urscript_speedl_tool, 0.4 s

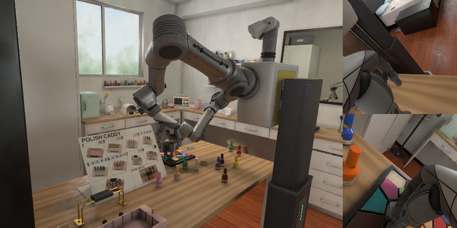R -2 553 1399, -2 100 1, -77 -2 63, 0, tips 19 44 121, 21 54 123, 7 47 72, -11 45 64. L 1 316 921, 2 100 0, -100 2 8, 33, tips 13 -17 134, 17 -85 136, 7 -47 80, -11 -43 71. Base. Camera 579, 1 19 98, 100 -3 0

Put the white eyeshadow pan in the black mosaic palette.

speedl(in_tool([0.002, 0.001, -0.030, 0.00, 0.00, 0.00]), a=5) # right
rq_move(255) # right
set_thumb([0.000, 0.000, 0.000]) # right
set_index([0.000, 0.000, 0.000]) # right
set_middle([0.000, 0.001, -0.009]) # right
set_ring([0.000, 0.003, -0.007]) # right
speedl(in_tool([0.000, 0.000, 0.000, 0.00, 0.00, 0.00]), a=5) # left
rq_move(172) # left
set_thumb([0.000, 0.000, 0.000]) # left
set_index([0.000, 0.000, 0.000]) # left
set_middle([0.000, 0.000, 0.000]) # left
set_ring([0.000, 0.000, 0.000]) # left
set_base([0.000, 0.000, 0.000])
